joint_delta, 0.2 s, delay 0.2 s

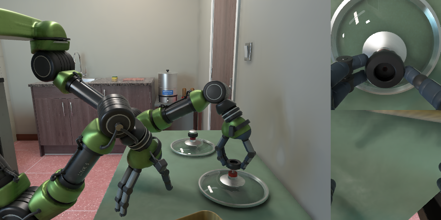R joints -6 22 121 28 -109 154, 538 -123 93, 0 0 -100, -65 -76 0, 126, tips 0 -75 145, 12 74 146, -12 74 146. L joints -8 51 68 12 -80 163, 773 99 96, 0 1 -100, 89 -46 0, 42, tips 0 30 145, 12 -30 147, -12 -29 147. Torso joints 458. Base. Camera 685 -646 447, -17 96 -23, 98 18 -1

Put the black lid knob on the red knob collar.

Ri500500500m500500500 L502490498502511496486t500487497i500510498m500511497 B500500500
